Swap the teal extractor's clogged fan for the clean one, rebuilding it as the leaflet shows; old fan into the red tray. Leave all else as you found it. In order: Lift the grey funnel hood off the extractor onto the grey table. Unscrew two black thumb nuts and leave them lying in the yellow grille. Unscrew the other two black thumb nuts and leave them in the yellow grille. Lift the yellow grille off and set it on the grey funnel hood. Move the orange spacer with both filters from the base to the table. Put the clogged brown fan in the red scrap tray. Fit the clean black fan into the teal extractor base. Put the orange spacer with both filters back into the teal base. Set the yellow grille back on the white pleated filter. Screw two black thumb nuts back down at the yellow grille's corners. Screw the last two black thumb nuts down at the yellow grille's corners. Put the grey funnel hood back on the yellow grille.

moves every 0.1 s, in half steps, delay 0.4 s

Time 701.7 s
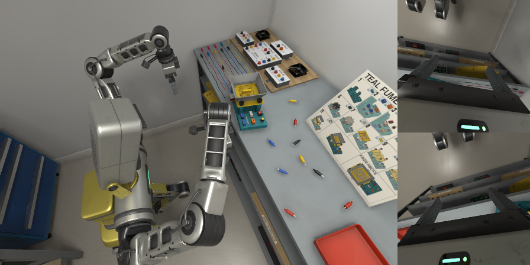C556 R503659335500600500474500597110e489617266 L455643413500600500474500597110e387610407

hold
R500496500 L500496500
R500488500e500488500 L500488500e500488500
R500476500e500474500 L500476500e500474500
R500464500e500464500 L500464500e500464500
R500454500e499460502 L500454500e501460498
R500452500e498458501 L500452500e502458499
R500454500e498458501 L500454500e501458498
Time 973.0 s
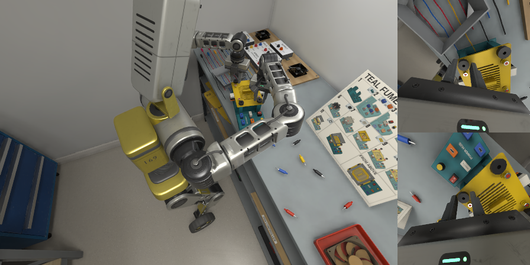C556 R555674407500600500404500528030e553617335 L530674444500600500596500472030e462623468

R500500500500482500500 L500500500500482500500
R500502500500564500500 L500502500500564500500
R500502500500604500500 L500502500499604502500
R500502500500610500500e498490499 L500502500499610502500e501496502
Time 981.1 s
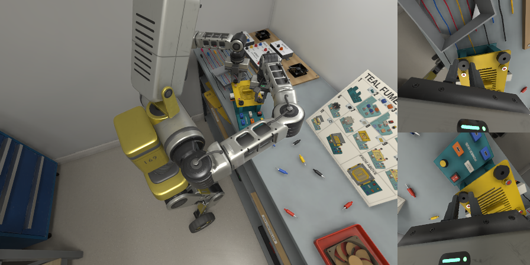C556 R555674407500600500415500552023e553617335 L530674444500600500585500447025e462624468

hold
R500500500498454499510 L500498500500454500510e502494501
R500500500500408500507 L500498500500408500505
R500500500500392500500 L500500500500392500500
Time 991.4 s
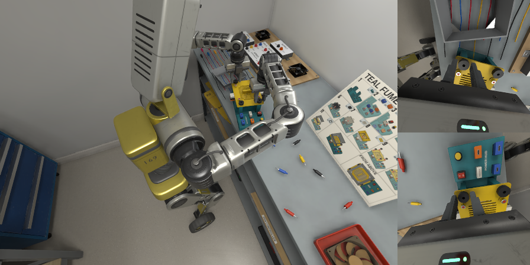C556 R555674407500600500406500466030e553617335 L530674444500600500594500533031e462624468

R500502500500610500500e498492499 L500502500500610500500e501496502
R500500500500610500500 L500502500500610500500
R500500500500610500500 L500502500500610500500
R500500500500610500500 L500502500500610500500
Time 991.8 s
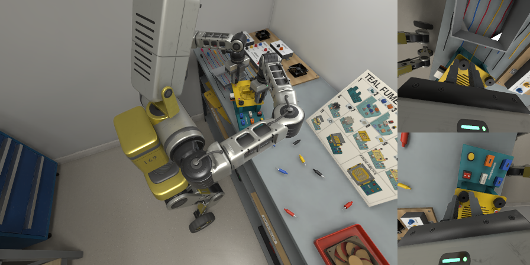C556 R555674407500600500404500471025e553618335 L530674444500600500596500528023e462624468

R500500500500594500510e499496502 L500502500500594500510
R500500500500518500505 L500502500500518500507
R500500500500436500500 L500500500500436500500e502494501
R500502500500398500500 L500498500500398500500
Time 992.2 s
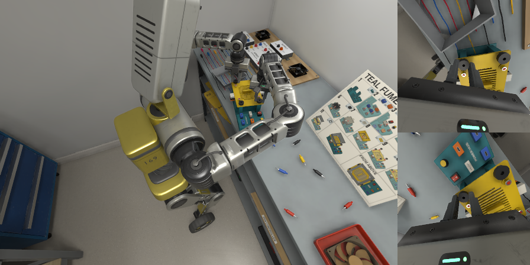C556 R555674407500600500415500552025e553617335 L531674444500600500585500448023e462624468

R500500500500390500500 L500498500500390500500
R500500500500390500500e499500502 L500500500500390500500
R500500500500390500500 L500500500500390500500e502496501
R500500500500390500500 L500500500500390500500
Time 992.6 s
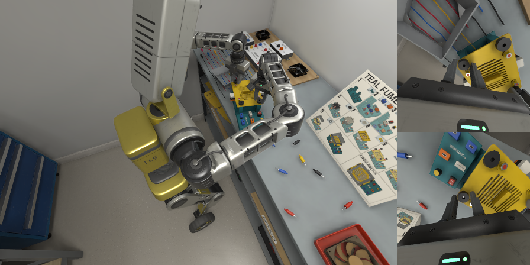C556 R555674408500600500412500547030e553617335 L530674444500600500588500452030e462624468

R500500500500406500470 L500500500500404500470
R500500500500482500500 L500502500500482500500
R500500500500564500500 L500500500500566500500
R500500500500602500500e498490499 L500500500500604500500e501494502
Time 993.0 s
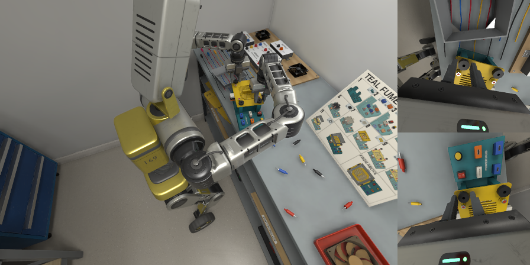C556 R555674408500600500406500466030e553618335 L530674444500600500594500533030e462623468

R500500500500610500500 L500500500500610500500
R500500500500610500500 L500500500500610500500
R500500500500602500500 L500500500500602500500
R500500500500564500500 L500500500500562500500
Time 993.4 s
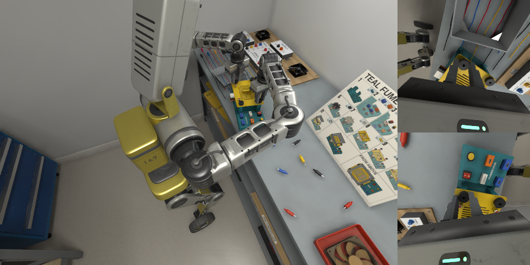C556 R555674407500600500404500471024e553617335 L530674444500600500596500528024e462624468

R500500500500524500500 L500500500500522500500
hold
hold
hold
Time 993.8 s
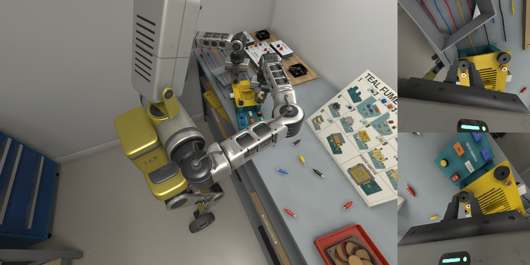C556 R555674407500600500411500546024e553617335 L530674444500600500589500454024e462624468

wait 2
R500500500500452500510e500496500 L500500500500454500510e500494500
R500500500500406500506 L500500500500408500506
R500500500500392500500 L500500500500392500500
R500500500500392500500 L500500500500390500500
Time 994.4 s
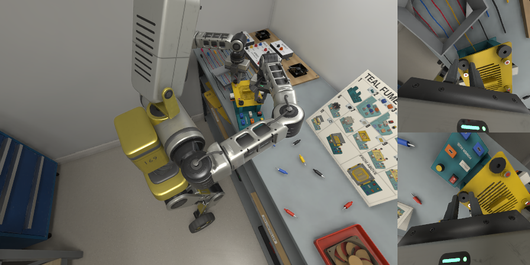C556 R555674407500600500413500550024e553617335 L530674444500600500587500450024e462624468

R500498500500390500500e499500502 L500500500500390500500e502498501
R500500500500402500470 L500500500500402500470
R500500500500460500500 L500500500500460500500
R500500500500520500500 L500500500500520500500
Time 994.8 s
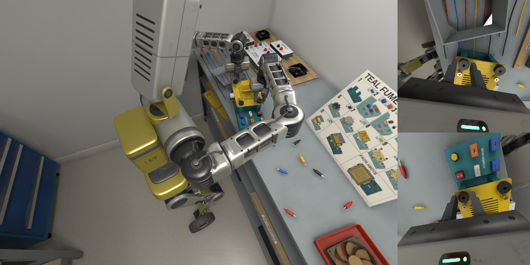C556 R555674407500600500403500477030e553618335 L530674444500600500597500523030e462624468

R500500500500548500500 L500500500500548500500
R500500500500552500500 L500500500500554500500
R500500500500552500500e499494502 L500500500500554500500e501496502
R500500500500554500500 L500500500500552500500
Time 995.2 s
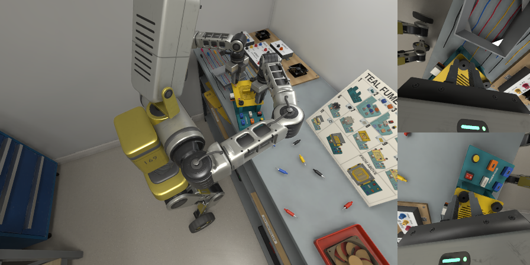C556 R555674407500600500415500447025e553618335 L530674444500600500585500553023e462624468

R500500500500554500500 L500500500500552500500
R500500500500552500500 L500500500500552500500
R500500500500552500500 L500500500500552500500
R500500500500550500500e499492504 L500500500500548500500
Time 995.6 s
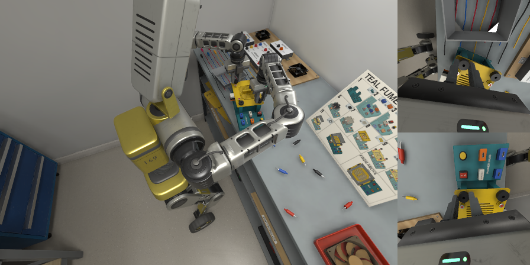C556 R555674407500600500401500484025e553618335 L530674444501600500599499515023e462624468

R500500500500532500500 L500500500500530500500
hold
hold
hold
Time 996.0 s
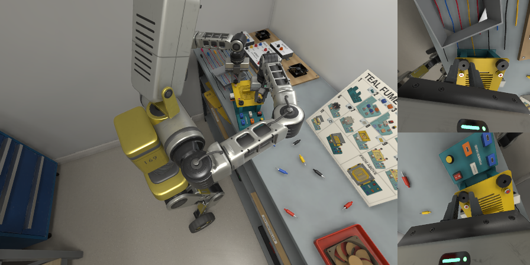C556 R555674407500600500402500522025e553617335 L530674444500600500597500477023e462624468

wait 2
L500500500500464500510
L500500500500426500507e502494501
L500500500500412500500
L500498500500412500500
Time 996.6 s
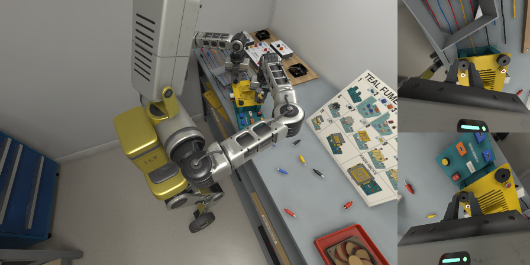C556 R555674407500600500404500527024e553617335 L530674444500600500596500473023e462624468

L500500500499412502500
L500500500500422500470
L500500500500472500500
L500500500500526500500e499494502
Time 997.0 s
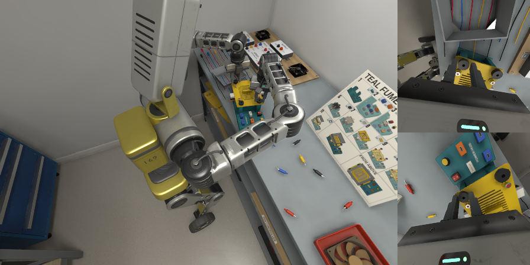C556 R555674407500600500404500527024e553617335 L530674444500600500595500532030e462624468

L500500500500550500500
L500500500500556500500
L500500500500556500500
L500500500500554500500
